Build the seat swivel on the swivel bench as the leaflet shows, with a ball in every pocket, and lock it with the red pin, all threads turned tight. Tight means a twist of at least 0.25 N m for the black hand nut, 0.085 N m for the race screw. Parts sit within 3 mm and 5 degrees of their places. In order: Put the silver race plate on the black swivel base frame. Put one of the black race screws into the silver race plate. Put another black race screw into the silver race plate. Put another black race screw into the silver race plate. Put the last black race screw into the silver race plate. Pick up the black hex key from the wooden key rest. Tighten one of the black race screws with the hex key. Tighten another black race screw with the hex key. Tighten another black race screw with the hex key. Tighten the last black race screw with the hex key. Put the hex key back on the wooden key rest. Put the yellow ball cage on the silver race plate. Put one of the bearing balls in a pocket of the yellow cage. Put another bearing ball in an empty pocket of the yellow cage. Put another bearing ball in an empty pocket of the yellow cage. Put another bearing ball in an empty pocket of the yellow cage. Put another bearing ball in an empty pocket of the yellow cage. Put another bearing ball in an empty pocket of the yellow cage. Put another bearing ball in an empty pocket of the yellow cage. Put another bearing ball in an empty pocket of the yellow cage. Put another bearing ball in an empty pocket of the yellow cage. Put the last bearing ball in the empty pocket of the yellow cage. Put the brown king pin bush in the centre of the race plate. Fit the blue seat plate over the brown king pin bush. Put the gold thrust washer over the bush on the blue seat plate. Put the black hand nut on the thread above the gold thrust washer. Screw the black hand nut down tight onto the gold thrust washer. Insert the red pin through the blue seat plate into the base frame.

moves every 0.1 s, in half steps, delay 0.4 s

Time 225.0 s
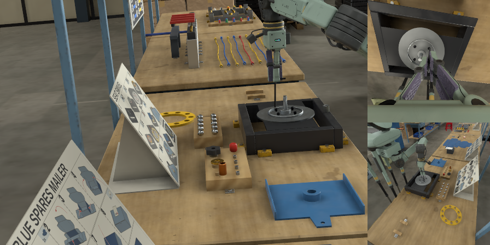C517 R565613705500600500459500591004e600567623

R499500504500388500500e507486501
R499500504500396500500e512478505
R499500501500436500500
R500500500500476500500
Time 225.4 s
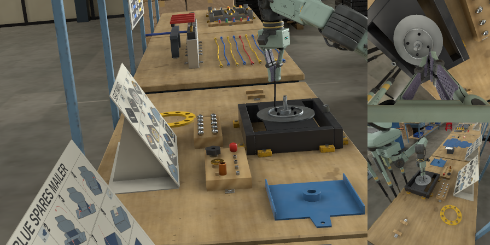C517 R565613706500600500409500541004e599565624

R500500500
hold
hold
hold
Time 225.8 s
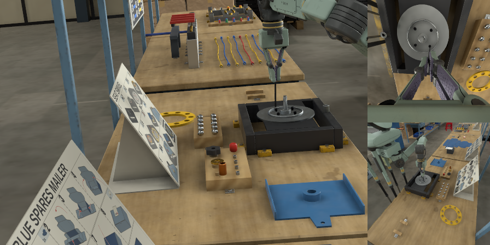C517 R565613707500600500400500492004e601562625

hold
R501502493
R501504487
R501504490
R500504494
R499506499
R500506500500504500500
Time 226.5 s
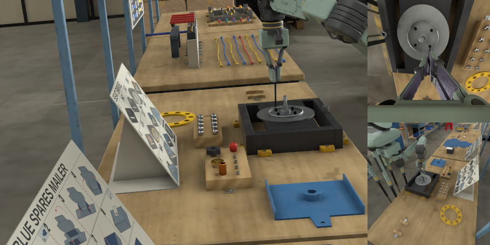C517 R565613706500600500400500492004e602562624

R501506499500526500500
R501506499500552500500e481536491
R500506497500564500500
R500506497500568500500
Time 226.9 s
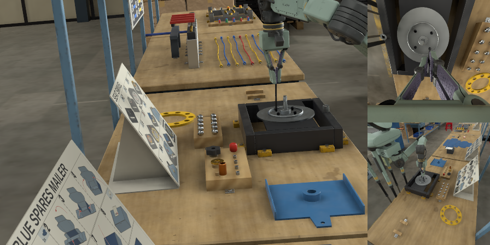C517 R565614705500600500400500493004e602563623

R500506497500568500500
R500506497500566500500e476544497
R500506497500566500500
R498506496500568500500e497512497
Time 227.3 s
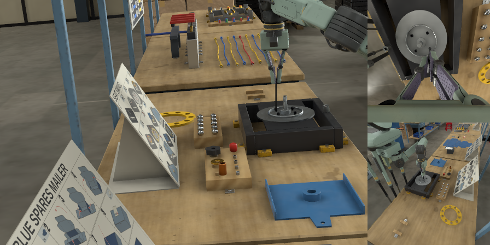C517 R565614704500600500405500530004e598570622

R498508496500568500500e505498497
R498508496500562500500e511488497
R499508499500540500500e510488498
hold
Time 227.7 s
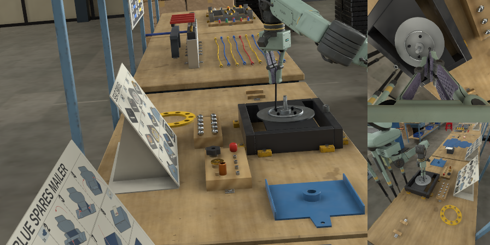C517 R565614704500600500431500572004e595576622

R500506500
hold
hold
R499500501
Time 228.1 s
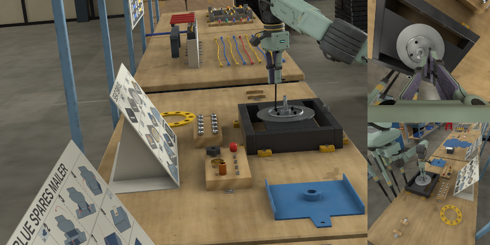C517 R565614703500600500460500592004e597574621

R499492501500496500500
R500492503500472500500
R502496507500446500500
R502500510500432500500
R502500510500430500500e506478508
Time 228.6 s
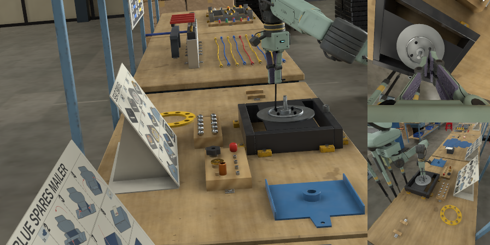C517 R565614703500600500460500592004e597573621

R502498510500432500500e496494507
R499500510500432500500e499490507
R499500507500430500500e496496504
R500500503500436500500e500496503
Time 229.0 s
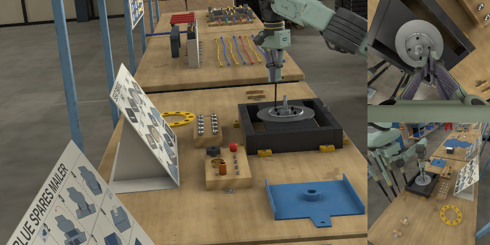C517 R565613705500600500423500564004e600566623

R499500501500458500500
hold
hold
hold
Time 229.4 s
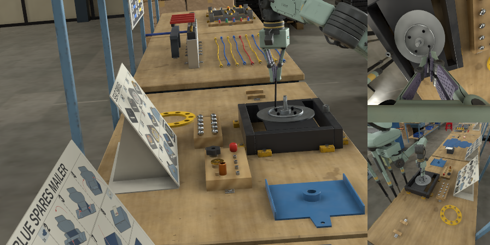C517 R565613706500600500403500524004e599565624

hold
hold
hold
R500502492
R501506484
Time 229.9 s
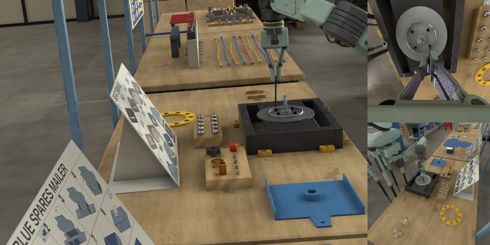C517 R565613707500600500401500512004e600564624

hold
R500504497
R500506500
R500506500500504500500
R501506499500528500500
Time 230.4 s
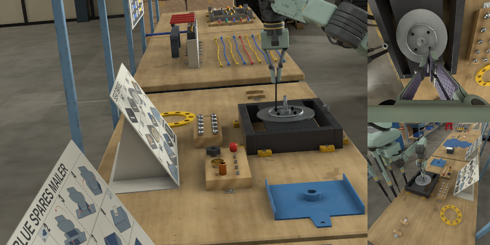C517 R565614704500600500401500512004e601565623

R501506499501552499500
R501506496501564499500
R501506496500566500500e477546493
R500506497500568500500
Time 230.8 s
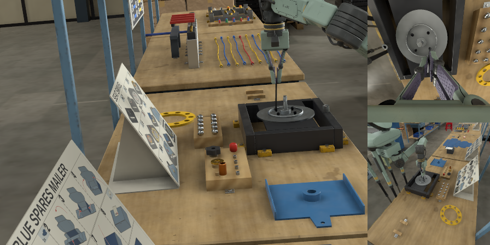C517 R565614704500600500404500526004e601567622

R500506497499566499500e490520496
R498508496500568500500e501504499
R498508496500566500500e498512496
R497508497500566500500e501502499
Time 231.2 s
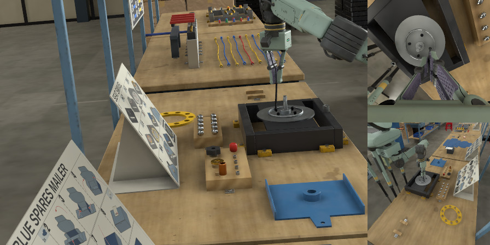C517 R566614704500600500423500564004e596575621

R497508497500562500500e501502499
R499506499500540500500
hold
R500506500500504500500
